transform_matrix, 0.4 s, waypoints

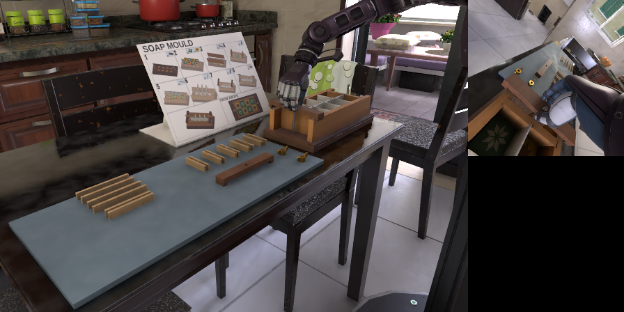R 273 -404 870, 2 2 -100, 85 52 3, 20, tips 13 22 104, 18 55 106, 3 55 105, -11 53 102, -23 50 91. Base. Camera 719 471 1166, -27 -87 -42, -96 30 -1
matrix: -0.520 0.854 0.024 0.273 0.854 0.520 0.024 -0.404 0.008 0.033 -0.999 0.870; gripper: 0.020; thumb: 0.013 0.022 0.104; index: 0.018 0.055 0.106; middle: 0.003 0.055 0.105; ring: -0.011 0.053 0.102; little: -0.023 0.050 0.091
base: 0.000 0.000 0.000

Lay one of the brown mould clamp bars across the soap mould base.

matrix: -0.528 0.849 0.024 0.272 0.849 0.527 0.022 -0.402 0.006 0.032 -0.999 0.867; gripper: 0.005; thumb: 0.016 0.054 0.091; index: 0.017 0.036 0.099; middle: 0.004 0.047 0.102; ring: -0.010 0.048 0.100; little: -0.023 0.051 0.091
